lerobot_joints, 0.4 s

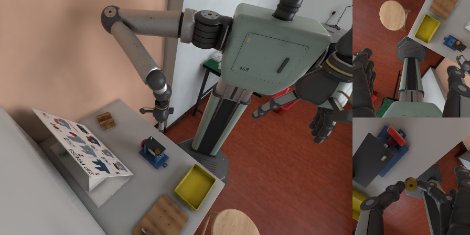R joints 83 83 -117 142 -68 -26 -62, 253 -334 885, 0 1 -100, -90 -44 0, 19, tips 0 -19 145, 23 80 144, 0 17 147, -23 79 145. L joints 137 19 -97 108 -84 45 -91, 409 39 1276, 0 0 -100, 0 -100 0, 126, tips 0 76 145, 23 -74 147, 0 -74 147, -23 -74 147. Torso joints 802. Base. Camera 746 -195 1560, -65 -9 -75, -28 95 13
{"right_j1.pos": 83.5, "right_j2.pos": 82.7, "right_j3.pos": -116.9, "right_j4.pos": 141.6, "right_j5.pos": -68.1, "right_j6.pos": -25.8, "right_j7.pos": -62.1, "right_grip.pos": 15, "right_thumb_x.pos": 0.0, "right_thumb_y.pos": -19.4, "right_thumb_z.pos": 144.6, "right_index_x.pos": 23.0, "right_index_y.pos": 80.3, "right_index_z.pos": 144.3, "right_middle_x.pos": 0.0, "right_middle_y.pos": 17.0, "right_middle_z.pos": 146.7, "right_ring_x.pos": -23.0, "right_ring_y.pos": 78.8, "right_ring_z.pos": 144.5, "left_j1.pos": 137.3, "left_j2.pos": 18.7, "left_j3.pos": -97.2, "left_j4.pos": 108.3, "left_j5.pos": -83.8, "left_j6.pos": 45.1, "left_j7.pos": -90.8, "left_grip.pos": 100, "left_thumb_x.pos": 0.0, "left_thumb_y.pos": 75.7, "left_thumb_z.pos": 144.9, "left_index_x.pos": 23.0, "left_index_y.pos": -74.1, "left_index_z.pos": 146.5, "left_middle_x.pos": 0.0, "left_middle_y.pos": -74.1, "left_middle_z.pos": 146.5, "left_ring_x.pos": -23.0, "left_ring_y.pos": -74.1, "left_ring_z.pos": 146.5, "t1.pos": 802.1, "forward.pos": 0.0, "left.pos": 0.0, "turn_left.pos": 0.0}

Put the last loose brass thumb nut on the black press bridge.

{"right_j1.pos": 84.9, "right_j2.pos": 87.3, "right_j3.pos": -112.6, "right_j4.pos": 141.0, "right_j5.pos": -71.4, "right_j6.pos": -21.2, "right_j7.pos": -100.8, "right_grip.pos": 3, "right_thumb_x.pos": 0.0, "right_thumb_y.pos": -13.3, "right_thumb_z.pos": 142.8, "right_index_x.pos": 23.0, "right_index_y.pos": 80.1, "right_index_z.pos": 144.5, "right_middle_x.pos": 0.0, "right_middle_y.pos": 7.5, "right_middle_z.pos": 143.2, "right_ring_x.pos": -23.0, "right_ring_y.pos": 79.3, "right_ring_z.pos": 144.4, "left_j1.pos": 137.3, "left_j2.pos": 18.7, "left_j3.pos": -97.2, "left_j4.pos": 108.3, "left_j5.pos": -83.8, "left_j6.pos": 45.1, "left_j7.pos": -90.8, "left_grip.pos": 100, "left_thumb_x.pos": 0.0, "left_thumb_y.pos": 75.7, "left_thumb_z.pos": 144.9, "left_index_x.pos": 23.0, "left_index_y.pos": -74.1, "left_index_z.pos": 146.5, "left_middle_x.pos": 0.0, "left_middle_y.pos": -74.1, "left_middle_z.pos": 146.5, "left_ring_x.pos": -23.0, "left_ring_y.pos": -74.1, "left_ring_z.pos": 146.5, "t1.pos": 802.1, "forward.pos": 0.0, "left.pos": 0.0, "turn_left.pos": 0.0}
